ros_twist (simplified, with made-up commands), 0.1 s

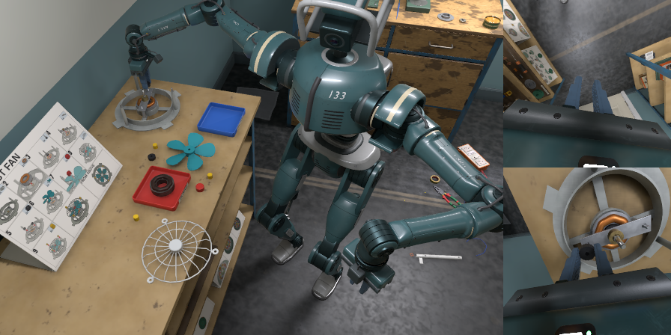R 219 -724 90, 0 0 -100, 85 52 0, 26. L 429 366 149, 0 0 -100, 20 98 0, 20. Base. Camera 911 471 1065, -49 -45 -75, -66 75 -2

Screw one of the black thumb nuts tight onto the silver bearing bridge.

right_twist: {linear: {x: 0.002, y: 0.005, z: -0.026}, angular: {x: -0.04, y: 0.01, z: -0.04}}
right_gripper: {position: 0.000}
left_twist: {linear: {x: 0.000, y: 0.000, z: 0.000}, angular: {x: 0.00, y: 0.00, z: 0.00}}
left_gripper: {position: 0.020}
cmd_vel: {linear: {x: 0.000, y: 0.000}, angular: {z: 0.00}}
